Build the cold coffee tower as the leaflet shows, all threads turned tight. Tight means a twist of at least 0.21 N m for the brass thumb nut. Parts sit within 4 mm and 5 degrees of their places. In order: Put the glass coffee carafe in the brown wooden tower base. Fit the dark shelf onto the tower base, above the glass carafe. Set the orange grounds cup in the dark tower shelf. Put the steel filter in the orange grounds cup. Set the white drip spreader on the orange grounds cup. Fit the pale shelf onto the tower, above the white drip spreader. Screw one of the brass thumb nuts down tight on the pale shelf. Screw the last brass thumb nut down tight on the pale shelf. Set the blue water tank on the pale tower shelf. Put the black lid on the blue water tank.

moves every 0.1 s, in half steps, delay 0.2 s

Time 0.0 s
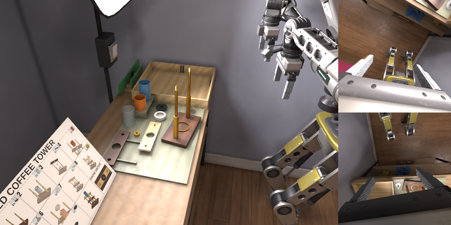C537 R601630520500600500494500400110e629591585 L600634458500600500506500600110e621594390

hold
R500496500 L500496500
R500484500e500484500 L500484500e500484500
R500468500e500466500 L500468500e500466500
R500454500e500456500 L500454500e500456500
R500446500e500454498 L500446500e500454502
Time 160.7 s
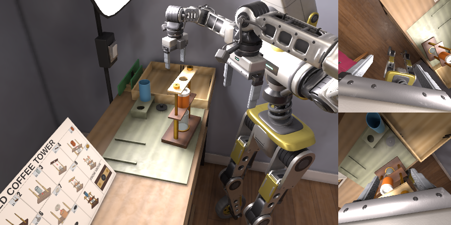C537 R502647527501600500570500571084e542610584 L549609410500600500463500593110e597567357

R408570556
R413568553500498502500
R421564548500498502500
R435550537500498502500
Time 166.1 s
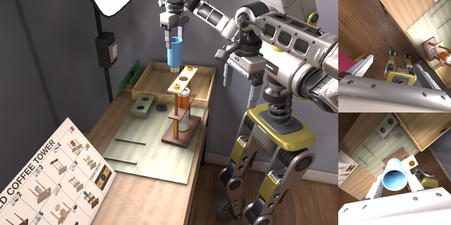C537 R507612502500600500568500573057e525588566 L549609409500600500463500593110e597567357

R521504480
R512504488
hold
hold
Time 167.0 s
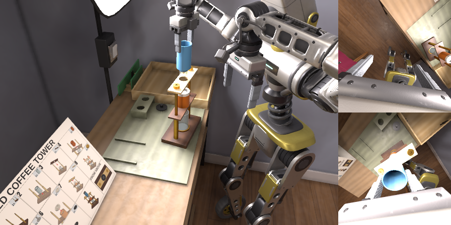C537 R514613495500600500568500573057e523584562 L549609410500600500463500593110e597567357

R500524500
R500528500
R500532500
R500532500
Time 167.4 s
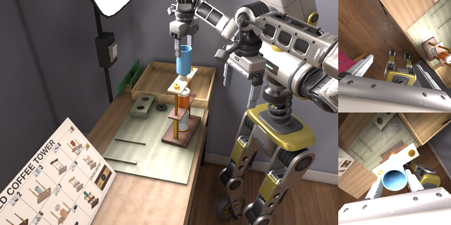C537 R514618495500600500568500573057e523586563 L549609410500600500463500593110e597567357

R500526500
R500518500
hold
hold
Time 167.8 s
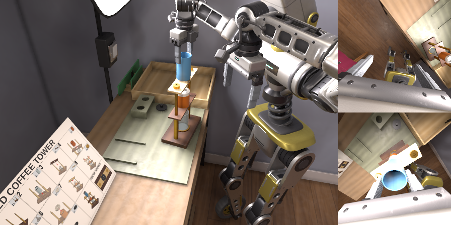C537 R514625495500600500568500573057e523590565 L549609410500600500463500593110e597567357

R500500500
hold
R500500500500500500517
hold
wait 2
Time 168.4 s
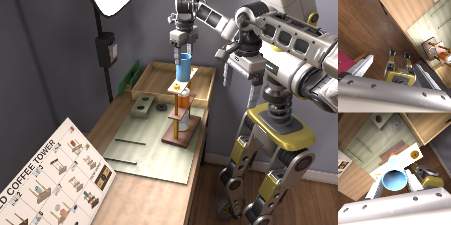C537 R514626495500600500568500573074e523590565 L549609410500600500463500593110e597567357

hold
R500488500
R500476500
R500462500
R500458500
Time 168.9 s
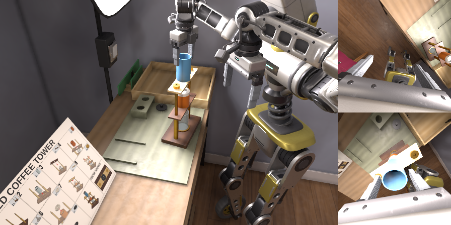C537 R514624495500600500568500573074e523589564 L549609410500600500463500593110e597567357

R500466500
R500480500
R500490500
hold
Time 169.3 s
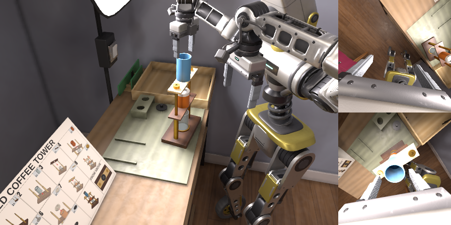C537 R515617495500600500568500573074e523586563 L549609409500600500463500593110e597567357

hold
hold
R493498509500500500468
R483496521
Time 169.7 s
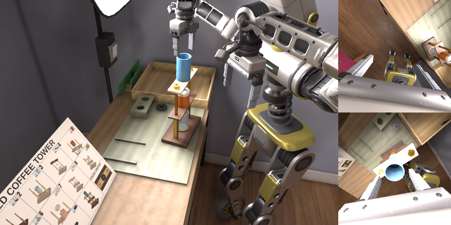C537 R514616495500600500568500573074e523586563 L549609410500600500463500593110e597567357

R470498539500502500500
R458506554
R456532562500502500500
R459560561
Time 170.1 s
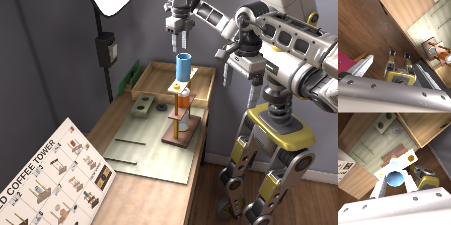C537 R508616503500600500569500573042e525590567 L549609409500600500463500593110e597567357

R468588554
R477606546
R481614542
R482614539
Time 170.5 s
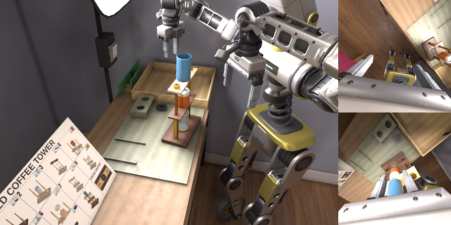C537 R501633515500600500569500572042e532601576 L549609410500600500463500593110e597567357

R483614541
R481612542
R481612542
R481614542
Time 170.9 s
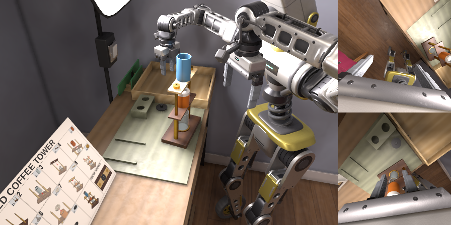C537 R497658523500600500569500572042e539609582 L549609410500600500463500593110e597567357

R481614542
R481612542
R482604539
R484594535
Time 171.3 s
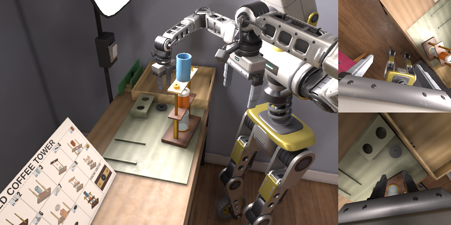C537 R493680531500600500569500572042e541611583 L549609410500600500463500593110e597567357

R486574529500498502500
R491554520e485500492
R496532511
R497518507
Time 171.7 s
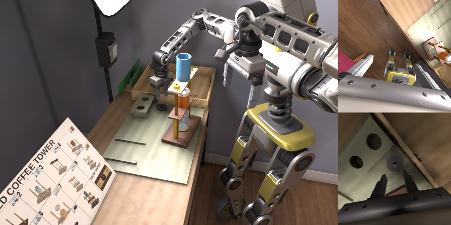C537 R490699539500600500568500573042e539613582 L549609410500600500463500593110e597567357

R498508502
hold
hold
hold
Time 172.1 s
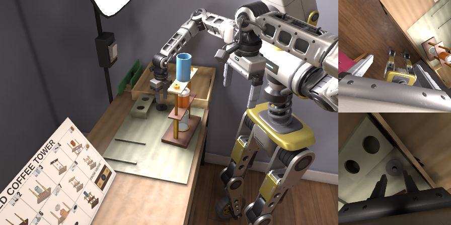C537 R489702540500600500568500573042e538613581 L549609410500600500463500593110e597567357

R498512502
R498526502
R498540502500500498500
R500544502
R500536500
